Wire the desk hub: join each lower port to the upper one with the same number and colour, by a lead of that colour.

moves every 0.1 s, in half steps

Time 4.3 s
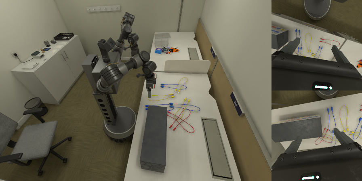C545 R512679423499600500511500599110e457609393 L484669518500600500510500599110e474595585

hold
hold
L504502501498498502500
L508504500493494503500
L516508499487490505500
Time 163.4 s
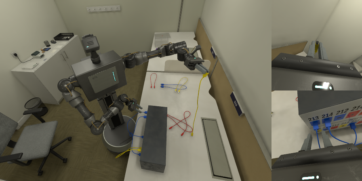C545 R492743425570570487482500402034e405719374 L591618396539503408412472462013e564644516

hold
hold
hold
hold
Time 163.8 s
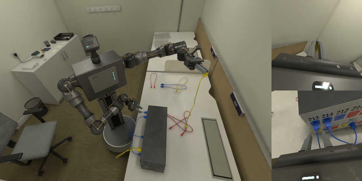C545 R492743425570570487482500402034e405719374 L591618396539503408412472462013e563644516

hold
hold
hold
hold
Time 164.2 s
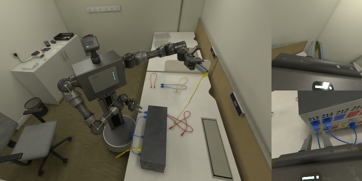C545 R492743425570570487482500402034e405719374 L591618396539503408412472462013e563644516

hold
hold
hold
hold
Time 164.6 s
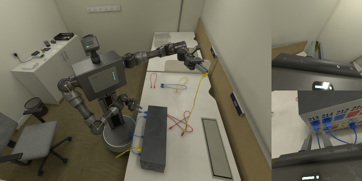C545 R492743425570570487482500402034e405719374 L591618396539503408412472462013e563644516

hold
hold
hold
R500500500500500500495 L475490501497514497500
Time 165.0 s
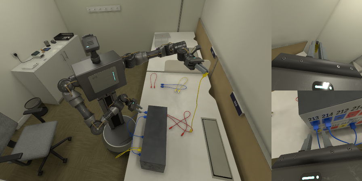C545 R492743425570570487482500402034e405719374 L591618396539503408412472462013e563644516

L451480502493530494500
L419466505493536496500
L396456507494536499500
L379448503495544503500
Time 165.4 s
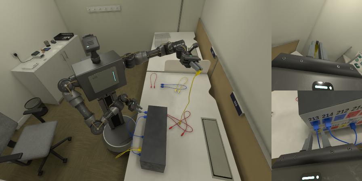C545 R492743425570570487482500402029e405719374 L577613397519499402406473482013e562644520

L371444501493556505500
L369442501492566509500
L375438500490568508500
L396428500490568510500
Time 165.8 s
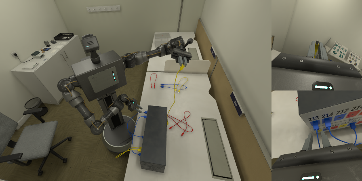C545 R492743425570570487482500402029e405719374 L553602397481494402407469520013e563643517

L421416498490562508500
L448408493493554503500
L466404489497542495500e517458401
L476406489499528485500
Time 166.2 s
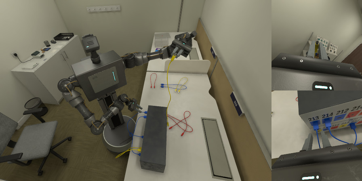C545 R492743425570570487482500402029e405719374 L542586396447489416421469553013e567640500

R498498498 L475408493501516478500
R498488481501500496500 L472408498500504469500
R499480457499502494500 L469412500504494464500
R499466428498502489500 L470434496506484464500
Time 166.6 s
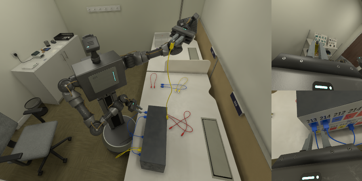C545 R492742422572569486481500402029e403719372 L537568395441500419420482558013e565621488

R499456410497502487500 L475464493506480471500
R500448394495502483500 L484512488506478483500
R503444390496502481500 L494558482505478495500
R506438387494502478500 L503602474503480507500
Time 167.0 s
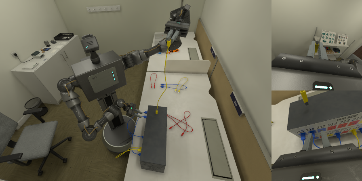C545 R492732403578560484480500402029e395713359 L533568393454511412411492546013e563614489

R503436388494502480500 L509628467499482516500
R501432390494502480500 L505642456493486523500
R500428392494502480500 L497642448490490527500e514604540
R500426394492502480500 L489636434492494527500e509584516
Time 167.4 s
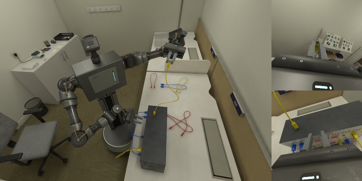C545 R493722384584551481479499402029e386702344 L534590386462505408409483537013e567634496

R498422393490502479500 L486634421494498527500
R500422396490500479500 L487632407500500529500
R500420396490500479500 L487632399506502532500
R501418398492500482500 L487630395511504533500
